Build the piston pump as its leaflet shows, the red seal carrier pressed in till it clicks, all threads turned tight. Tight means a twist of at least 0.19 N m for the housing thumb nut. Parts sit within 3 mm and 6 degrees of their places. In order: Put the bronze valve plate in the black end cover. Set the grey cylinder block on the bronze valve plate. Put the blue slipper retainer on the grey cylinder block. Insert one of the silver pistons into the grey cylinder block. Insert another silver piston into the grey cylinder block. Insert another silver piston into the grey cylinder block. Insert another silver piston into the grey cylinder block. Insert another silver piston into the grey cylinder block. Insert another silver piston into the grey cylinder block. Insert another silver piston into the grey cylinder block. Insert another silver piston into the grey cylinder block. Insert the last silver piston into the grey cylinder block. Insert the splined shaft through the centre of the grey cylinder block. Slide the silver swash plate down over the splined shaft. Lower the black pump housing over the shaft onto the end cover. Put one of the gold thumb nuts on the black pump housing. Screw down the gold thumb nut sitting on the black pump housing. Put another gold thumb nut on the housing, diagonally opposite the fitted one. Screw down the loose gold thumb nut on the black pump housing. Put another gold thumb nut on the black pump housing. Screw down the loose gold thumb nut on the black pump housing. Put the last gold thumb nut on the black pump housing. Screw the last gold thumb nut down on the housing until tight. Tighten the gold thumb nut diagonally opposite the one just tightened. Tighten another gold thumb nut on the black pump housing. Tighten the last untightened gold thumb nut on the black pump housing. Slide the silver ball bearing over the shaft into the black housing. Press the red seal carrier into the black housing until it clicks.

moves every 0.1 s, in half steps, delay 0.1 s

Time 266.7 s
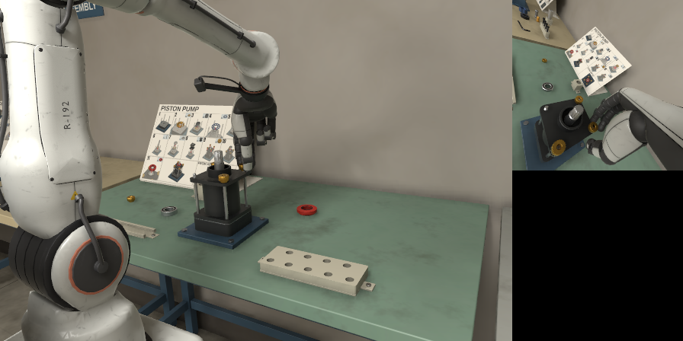C516 R493565490500600500493500600028t522542676i535597679m509586676r486557594l470556584e442472378

R497502533i498490498m500503501
R483500529m501505502
R475498515i500501500m500505502
R474498501i500503501
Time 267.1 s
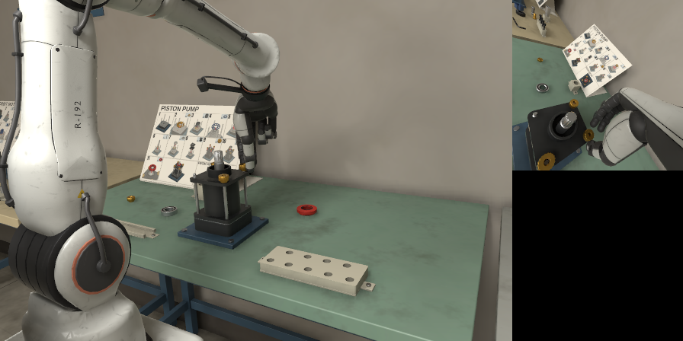C516 R492565496501600499493501600030t518538677i533588677m509590677r486557594l470556584e444472381

R472500497t504506500
R470498499t507508499
R474500489t508511499
R482500475t507513498
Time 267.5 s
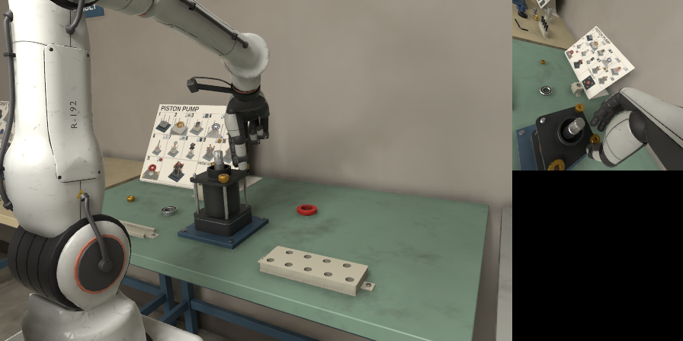C516 R486565495501600499493501600030t522539677i533591678m509591678r486557594l470556584e442472378

R496498463t503509498
R508498458t499500500
R520498470499500502500t497496501
R531500483m500492498
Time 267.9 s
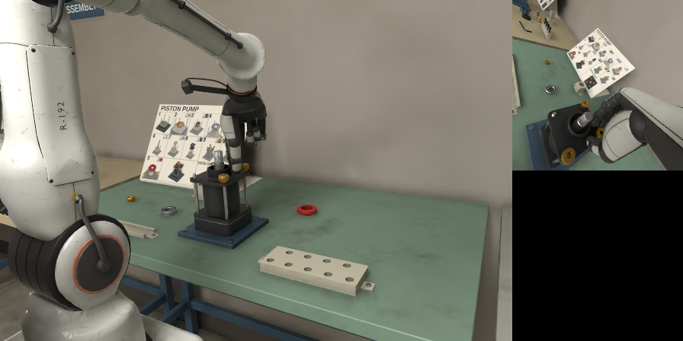C516 R487565488500600500493500600030t523545676i533591678m510602681r486557594l470556584e439471373

R540504496m499486496
R538504502m499484496
R531504514i499493499m499486496
R518504529i498489498m500494498
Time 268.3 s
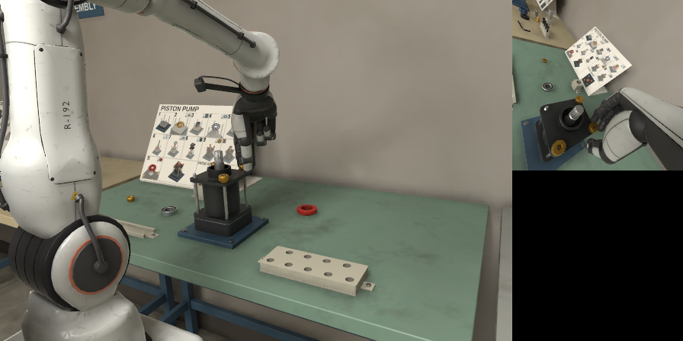C516 R493565490500600499493501600028t522543677i535597680m508587677r486557594l470556584e442472378

R499502534i498489498m500502501
R483500529i499496499m501505502
R476498514i500501500
R472498500i501503500m500503500
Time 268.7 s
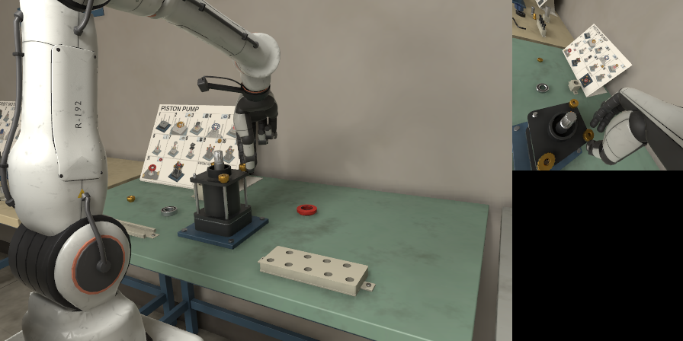C516 R492565496500600498493502600029t517538677i533588678m509590678r486557594l470556584e444472381

R470500499m500501500
R470500499t507507499
R477500489t508511498
R482498475t507512498
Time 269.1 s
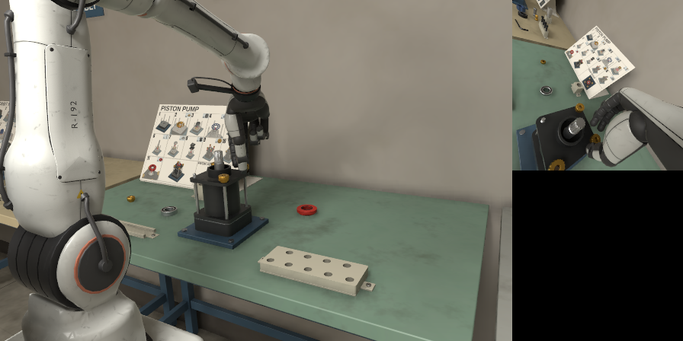C516 R486565494500600499493501600030t522539677i534590678m509591678r486557594l470556584e442472378

R496496463t503509498
R508498458t499500500
R519500472t497497500
R530502485t497496501m499492497
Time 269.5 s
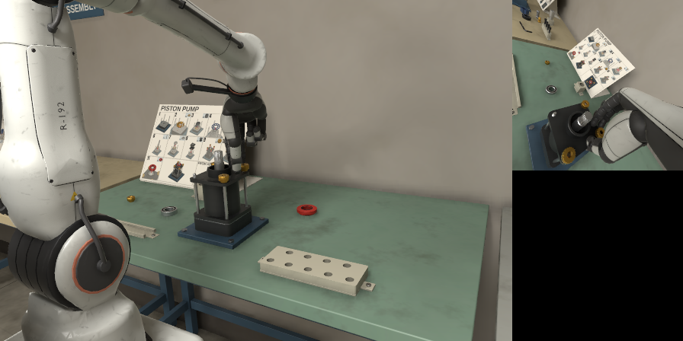C516 R487565488500600500493500600029t523545676i534590678m510602681r486557594l470556584e439471374

R540504496t498497501m498486496
R539504500m498484495
R531504514i498494499m499485495
R518504529i497490499m500495499
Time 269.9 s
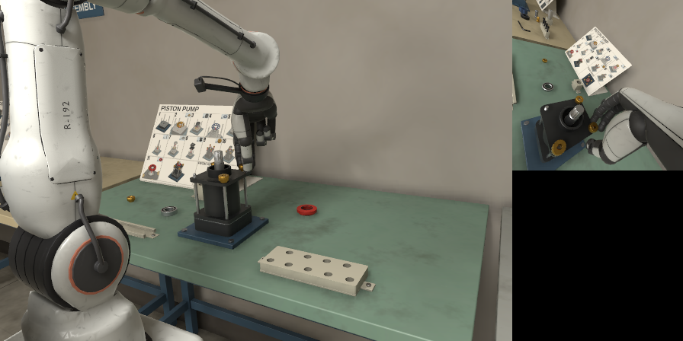C516 R493565490500600499493501600029t521542677i535598679m508586676r486557594l470556584e442472378

R499502534i497489498m501503501
R484500530i499496499m501506502
R476498516i500501500
R474498501m500502501
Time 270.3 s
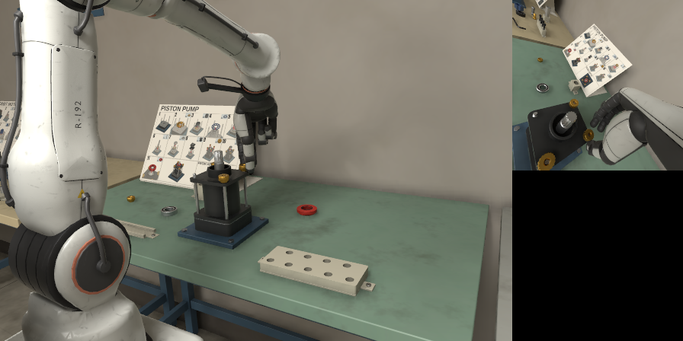C516 R492565496500600498493502600030t518537677i533588677m509590677r486557594l470556584e444472381

R472500497t504506499
R470500499t507508499
R475500488t508511498
R482498475t507513498
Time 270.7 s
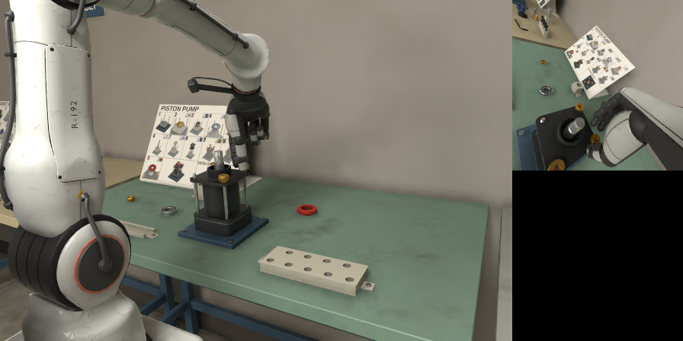C516 R486566494500600499493501600030t521539677i533590678m509591678r486557594l470556584e442472378

R496496463t504509498
R507498460t499500500
R519500472t498496501
R530502485t497495501m499492498
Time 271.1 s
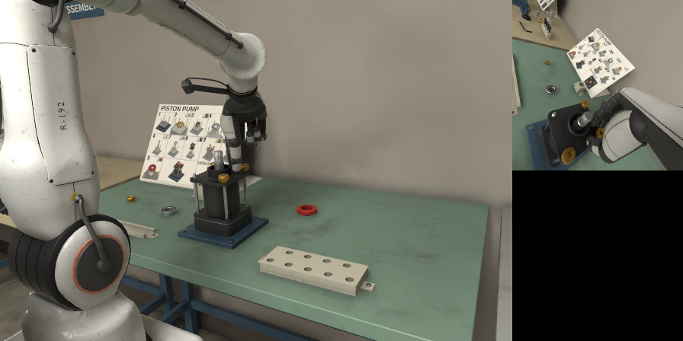C516 R487565488500600500493500600029t523545676i533590678m510601681r486557594l470556584e439471374

R539504493m499487496
R539504500i500499500m499484495
R530504516m500485495
R518504529i498489498m500494498
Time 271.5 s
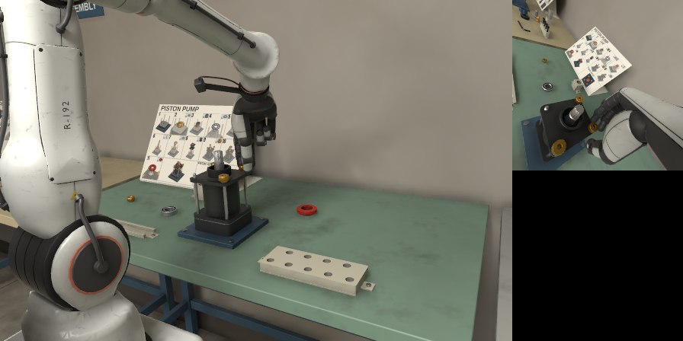C516 R493565490500600499493501600028t522542677i535597680m509586676r486557594l470556584e442472378

R499502534i498489497m500503501
R486500531i499495499m500506502
R487500518i500501500m500505502
hold
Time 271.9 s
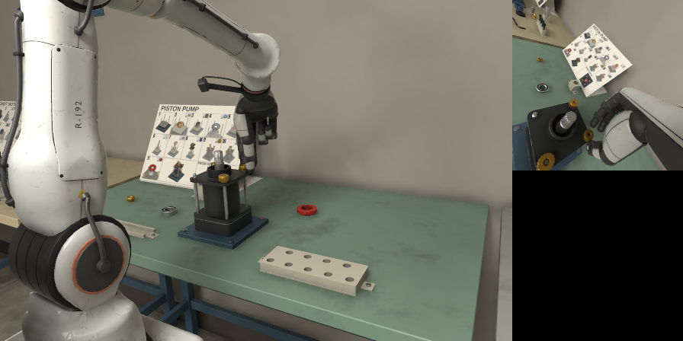C516 R493565496500600498493502600030t519538677i533588677m509590677r486557594l470556584e445472382

Rt502506499
Rt503507499i500501500
R496500500t503508499
R486500496t504508499
R475500495t504509498
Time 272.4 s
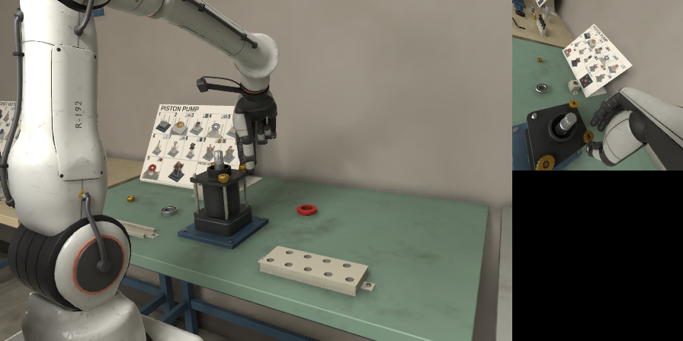C516 R492565496500600499493501600031t517538677i533590678m509591678r486557594l470556584e444472381

R470500499t507510498
R469500501t508511498
R474500489t509514498
R482498475t507516497
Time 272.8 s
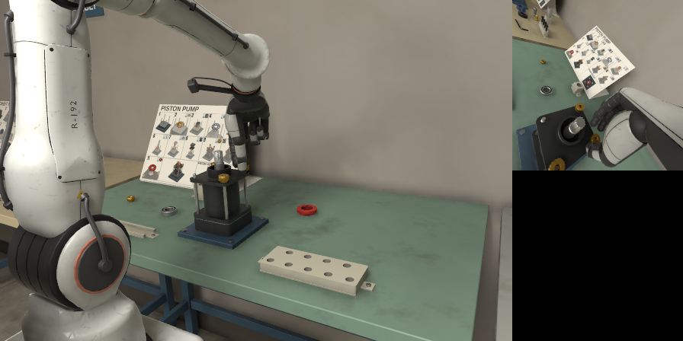C516 R486566494500600499493501600027t524542677i533590678m509591678r486557594l470556584e442472378

R495498465
R507498460t498498500
R519500472t496493502
R531502483t496492502m500493498
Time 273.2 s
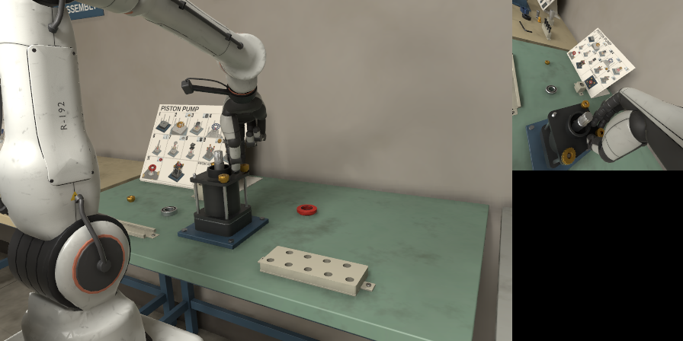C516 R487565488500600500493500600027t524547675i533590678m510601681r486557594l470556584e439471374

R539504493m499487496
R539504500t499498500m499484496
R532504517m499485496
R518504529i498489498m500494498
